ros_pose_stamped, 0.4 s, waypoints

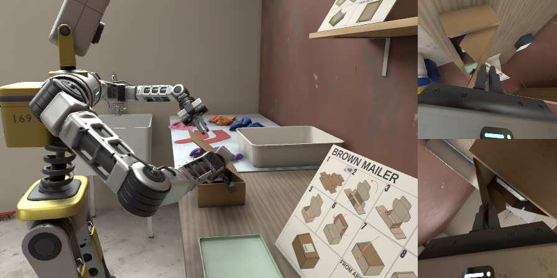R 489 5 137, 38 88 -28, -64 4 -77, 7. L 471 216 208, 33 -72 -61, 81 -11 57, 8. Base. Camera 227 -1050 484, 20 95 -23, 98 -20 0
right_pose: {position: {x: 0.4891, y: 0.0050, z: 0.1372}, orientation: {x: -0.691, y: 0.402, z: 0.072, w: 0.596}}
right_gripper: {position: 0.0073}
left_pose: {position: {x: 0.4714, y: 0.2165, z: 0.2082}, orientation: {x: 0.740, y: 0.506, z: -0.075, w: 0.436}}
left_gripper: {position: 0.0081}
base: {forward: 0.0000, left: 0.0000, turn_left: 0.000}

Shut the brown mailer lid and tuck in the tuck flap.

right_pose: {position: {x: 0.4884, y: 0.0051, z: 0.1366}, orientation: {x: -0.688, y: 0.404, z: 0.074, w: 0.598}}
right_gripper: {position: 0.0006}
left_pose: {position: {x: 0.4437, y: 0.1454, z: 0.2358}, orientation: {x: 0.734, y: 0.602, z: -0.050, w: 0.311}}
left_gripper: {position: 0.0001}
